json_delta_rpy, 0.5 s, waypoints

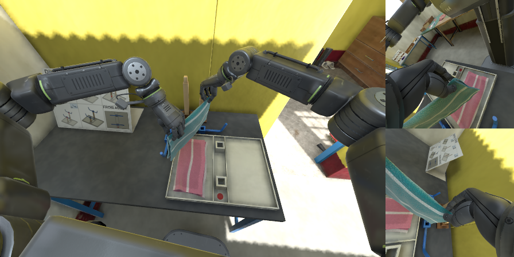R 590 43 245, 0 0 -100, 42 91 0, 4, tips 14 34 103, 17 50 105, 3 50 105, -11 45 102, -23 46 92. L 392 134 246, 0 0 -100, 42 91 0, 3, tips 14 -34 103, 17 -50 105, 3 -49 105, -10 -44 102, -24 -45 92. Base. Camera 131 17 614, 63 12 -77, 19 -98 0

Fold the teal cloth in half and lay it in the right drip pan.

{"right": {"position": {"x": -0.2, "y": -1.4, "z": 0.3}, "rotation": {"roll": 0.1, "pitch": 0.0, "yaw": 0.0}, "grip": 0.00, "thumb": {"thumb_x": 0.4, "thumb_y": 6.5, "thumb_z": -2.3}, "index": {"index_x": -0.2, "index_y": -5.3, "index_z": -1.9}, "middle": {"middle_x": 0.1, "middle_y": -2.9, "middle_z": -1.2}, "ring": {"ring_x": 0.0, "ring_y": -0.2, "ring_z": 0.0}, "little": {"little_x": 0.1, "little_y": 0.4, "little_z": 0.0}}, "left": {"position": {"x": -0.2, "y": -1.3, "z": 0.3}, "rotation": {"roll": 0.1, "pitch": 0.0, "yaw": 0.0}, "grip": 0.00, "thumb": {"thumb_x": -0.7, "thumb_y": -7.6, "thumb_z": -2.7}, "index": {"index_x": 0.3, "index_y": 6.1, "index_z": -2.4}, "middle": {"middle_x": 0.3, "middle_y": 2.3, "middle_z": -1.2}, "ring": {"ring_x": 0.0, "ring_y": -0.6, "ring_z": -0.1}, "little": {"little_x": 0.1, "little_y": -0.4, "little_z": 0.0}}}
